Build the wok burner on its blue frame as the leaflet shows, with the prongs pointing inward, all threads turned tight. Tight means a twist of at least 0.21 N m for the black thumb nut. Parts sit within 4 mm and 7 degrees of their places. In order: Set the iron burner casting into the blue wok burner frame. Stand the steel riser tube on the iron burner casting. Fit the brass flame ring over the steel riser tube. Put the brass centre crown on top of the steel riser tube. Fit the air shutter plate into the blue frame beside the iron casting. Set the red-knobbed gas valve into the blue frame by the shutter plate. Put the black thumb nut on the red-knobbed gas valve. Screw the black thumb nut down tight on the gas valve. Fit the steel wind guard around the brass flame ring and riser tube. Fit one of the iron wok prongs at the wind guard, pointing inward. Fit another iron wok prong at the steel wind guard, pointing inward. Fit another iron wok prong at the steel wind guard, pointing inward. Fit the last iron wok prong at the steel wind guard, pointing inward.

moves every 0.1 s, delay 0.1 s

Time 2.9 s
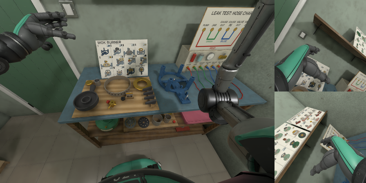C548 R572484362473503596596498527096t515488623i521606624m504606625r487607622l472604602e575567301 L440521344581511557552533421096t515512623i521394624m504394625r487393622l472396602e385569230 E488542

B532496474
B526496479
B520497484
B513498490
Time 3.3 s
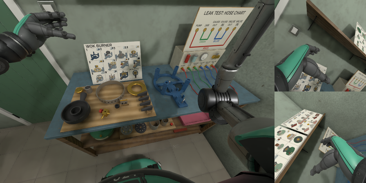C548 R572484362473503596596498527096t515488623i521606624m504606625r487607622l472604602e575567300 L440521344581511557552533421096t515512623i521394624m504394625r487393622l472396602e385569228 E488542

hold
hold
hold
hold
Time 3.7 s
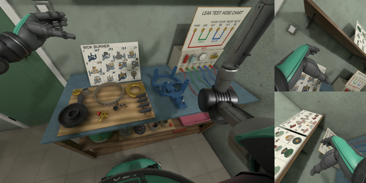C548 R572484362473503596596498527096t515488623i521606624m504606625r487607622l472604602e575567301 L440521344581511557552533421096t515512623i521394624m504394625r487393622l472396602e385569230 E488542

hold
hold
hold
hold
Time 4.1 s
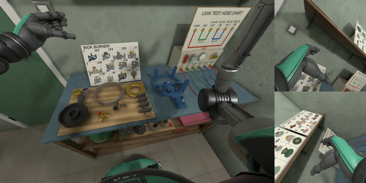C548 R572484362473503596596498527096t515488623i521606624m504606625r487607622l472604602e575567301 L440521344581511557552533421096t515512623i521394624m504394625r487393622l472396602e385569230 E488542

hold
E509505
E532519
E564537
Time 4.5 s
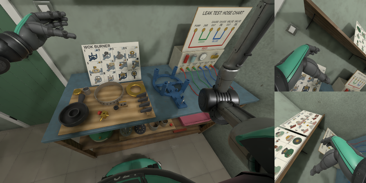C549 R573484362475503597597498525096t515488623i521606624m504606625r487607622l472604602e576567300 L441521345582510556551533420096t515512623i521394624m504394625r487393622l472396602e385569232 E489543

L500500500 E588551
E593554
E574543
hold
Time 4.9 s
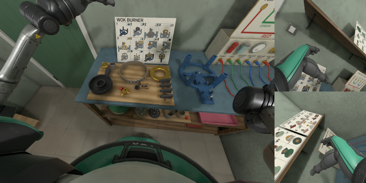C560 R613480334507503600600498493096t515488623i521606624m504606625r487607622l472604602e595563275 L482517361596510527522533408096t515512623i521394624m504394625r487393622l472396602e392565272 E508554

hold
hold
hold
hold
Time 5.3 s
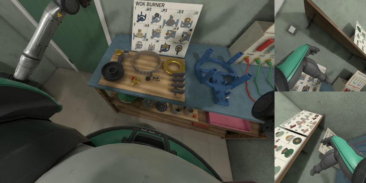C563 R623479323518503598598498482096t515488623i521606624m504606625r487607622l472604602e599562266 L496516363598510517513533406096t515512623i521394624m504394625r487393622l472396602e397564284 E514557

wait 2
B501504501
B505514505
B509529510
B514543515
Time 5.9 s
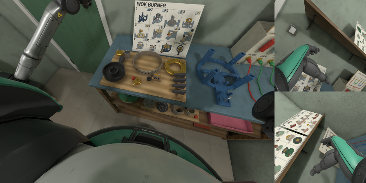C563 R623479322518503598598499482096t515488623i521606624m504606625r487607622l472604602e599562266 L496515363598511517512533407096t515512623i521394624m504394625r487393622l472396602e397564285 E514557

B516554518
B518558520
B517555519
B515547516
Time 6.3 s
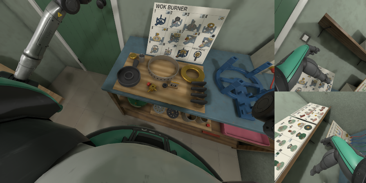C563 R623479323518503598598498482096t515488623i521606624m504606625r487607622l472604602e603562263 L496516363598510517512533406096t515512623i521394624m504394625r487393622l472396602e401564283 E514557

B510535512
B506520507
hold
hold
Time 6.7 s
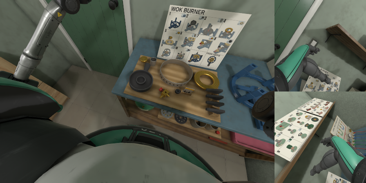C563 R623478323518503598598498482096t515488623i521606624m504606625r487607622l472604602e601562265 L496516363598510516512533406096t515512623i521394624m504394625r487393622l472396602e399564284 E514557

hold
hold
hold
hold
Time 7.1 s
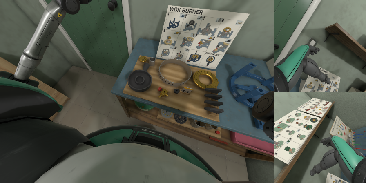C563 R623479322518503598598499482096t515488623i521606624m504606625r487607622l472604602e599562266 L496516363598511517512533406096t515512623i521394624m504394625r487393622l472396602e397564285 E514557

hold
hold
hold
hold
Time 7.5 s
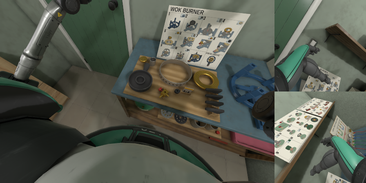C563 R623479322518503598598498482096t515488623i521606624m504606625r487607622l472604602e599562266 L496516363598511517512533406096t515512623i521394624m504394625r487393622l472396602e397564285 E514557

hold
Lr500502500
Li501500500m501500500r500520501l501508504
Li502500500r501551487l503537506
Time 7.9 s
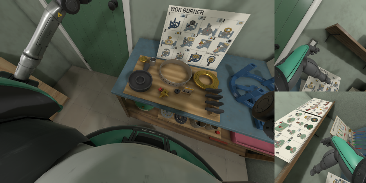C563 R623479322518503598598498482096t515488623i521606624m504606625r487607622l472604602e599562266 L496516363598510517512533406096t515512623i521394624m504394625r487395622l472396602e398564284 E514557

Li502500500m502500500r502561457l507561486
Lr502539448l506551460
Lr502513465l504524457
Lr501501488l500503476
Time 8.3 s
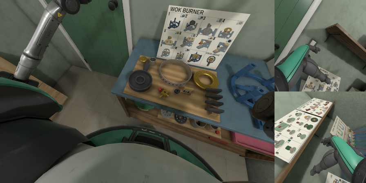C563 R623479322518503598598498482096t515488623i521606624m504606625r487607622l472604602e599562266 L496516363598510517512533406096t515512623i523394624m506394625r490460575l479461578e398564284 E514557

Ll500500492
Lr500500498
Rr500499500 Lr500499496l500499496
Ri501500500m501500500r500480501l501492504 Lr500500498l501500498
Ri502500500m502500500r501448487l503463506 Lr500500498l500500498
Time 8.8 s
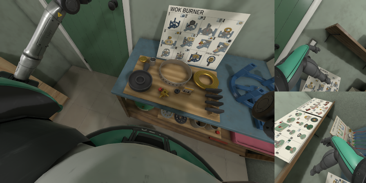C563 R623479322518503598598498482096t515488623i521606624m504606625r487606622l472604602e599562266 L496516363598510517512533406096t515512623i523394624m506394625r490460568l479461562e398564284 E514557

Ri502500500r502439457l507440486 Ll500500499
Rr502461448l506449460
Rr502488463l507477456
Rr501499489l501496475
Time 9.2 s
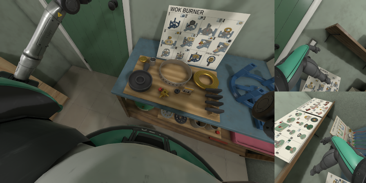C563 R623479322518503598598498482096t515488623i523605624m506606625r489544592l475549598e599562266 L496516363598510517512533406096t515512623i523394624m506394625r490460566l479461560e398564284 E514557

Rr500500498
Rr500500498
Rl500500498
Rr500500498 L501499499499501499500
Rr500500498l500500498 L502499497498502498500
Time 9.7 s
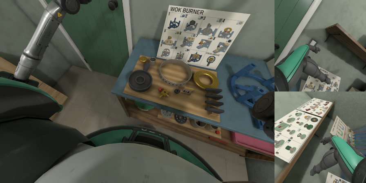C563 R623479322518503598598498482096t515488623i523606624m506606625r490540568l479538562e599562266 L496516363598510517512533406096t515512623i523394624m506394625r490460566l479461560e398564284 E514557

L503499495496504496500
L504498494495505495500
Rl500501499 L504497493494506494500
L505496492493507493500
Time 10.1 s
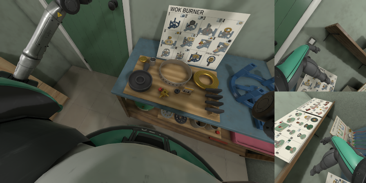C563 R623479322518503598598498482096t515488623i523606624m506606625r490540566l479538560e599562266 L498515361599506511509528404096t515512623i523394624m506394625r490460566l479461560e397563284 E514557

L505496491492508492500
L505494490490509490500
L505493490489509489500
L505492489488510488500
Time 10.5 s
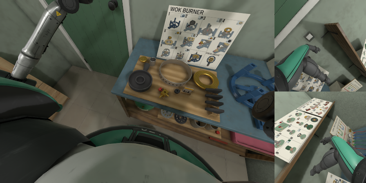C563 R623479322518503598598498482096t515488623i523606624m506606625r490540566l479539560e599562266 L500513357600496501501516401096t515512623i523394624m506394625r490460566l479461560e397562284 E514557

L504491489487511486500
L502489489485512485500e498497500
L501488491483512484500e497495500
L499487492482511484500e497494500
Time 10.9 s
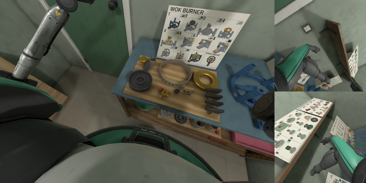C563 R623479322518503598598498482096t515488623i523606624m506606625r490540566l479539560e599562266 L501509353597478490490501401096t515512623i523394624m506394625r490460566l479461560e397562285 E514557

L498486494481511482500e498497500
L496485496480512481500e498497500
L494486499478512481500e498497501
L492487502476511481500e498497500
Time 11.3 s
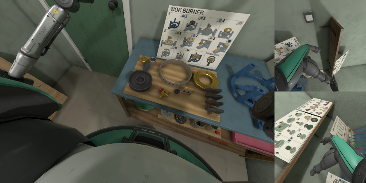C563 R623479323518503598598498482096t515488623i523606624m506606625r490540566l479539560e599562266 L500502350584449484469478408096t515512623i523394624m506394625r490460566l479461560e395560285 E514557

L491489505474510480500e498497500
L490489508474510480500e498496500
L489493512473510480500e498497500
L489496515471509480500e498497500
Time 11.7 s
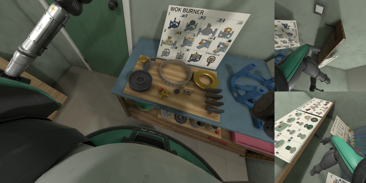C563 R623479322518503598598498482096t515488623i523606624m506606625r490540566l479539560e599562266 L496496352565424495447460425096t515512623i523394624m506394625r490460566l479461560e394559285 E514557

L489500518469508480500e498496500
L490504519468508480500e498496500
L490509520468508481500
L491514520467507482500
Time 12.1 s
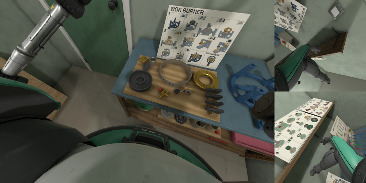C563 R623479322518503598598498482096t515488623i523606624m506606625r490540566l479539560e599562266 L490496360542413524427452452096t515512623i523394624m506394625r490460566l479461560e394557285 E514557

L493518520466507483500e497495499
L496522518466507484500e497495500
L498526516465507485500e498496500
L500530514464507486500e498496500
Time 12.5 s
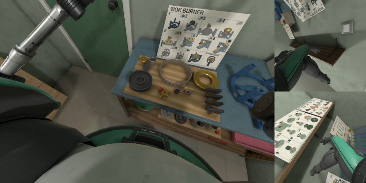C563 R623479322518503598598498482096t515488623i523606624m506606625r490540566l479539560e599562266 L487503370526424559412456483096t515512623i523394624m506394625r490460566l479461560e393555284 E514557

L502534512463506487500e499496500
L504540510461505488500e500497501
L507547507459505490500e502499503
L511557501455505494500e504501505
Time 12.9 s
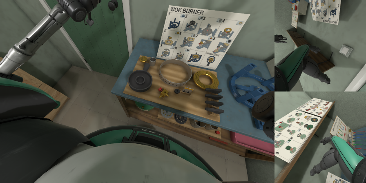C563 R623479323518503598598498482096t515488623i523606624m506606625r490540566l479539560e599562266 L487519376521459589405472510096t515512623i523394624m506394625r490460566l479461560e392554285 E514557

L515566493452505498500e508504508
L517569484452505503500e510505510
L516564475455506507500e512506511
L514555469460507510500e513505511
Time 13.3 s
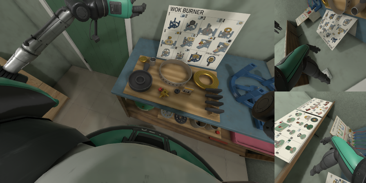C563 R623479322518503598598498482096t515488623i523606624m506606625r490540566l479539560e599562266 L492542375526511596405488527096t515512623i523394624m506394625r490460566l479461560e395555287 E514557

L511547464465508511500e514505511
L508540462468509512500e513505511
L504533461471510512500e513505510
L502526462474510512500
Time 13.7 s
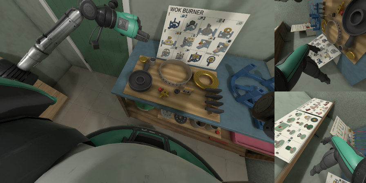C563 R623479322518503598598498482096t515488623i523606624m506606625r490540566l479539560e599562266 L498569360530566569410494544096t515512623i523394624m506394625r490460566l479461560e400558291 E514557

L500520463477510512500
L498516465479510511500
L496511468482510510500
L495508472484509510500
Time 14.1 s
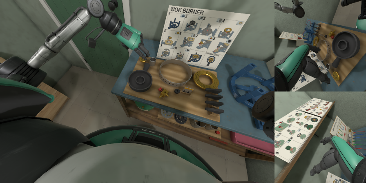C563 R623479323518503598598498482096t515488623i523606624m506606625r490540566l479539560e599562266 L498579343525589538419498558096t515512623i523394624m506394625r490460566l479461560e404559295 E514557

L495504475487508509500e510503506
L494503479489507508500
L494502483491506506500
L496501487493505505500
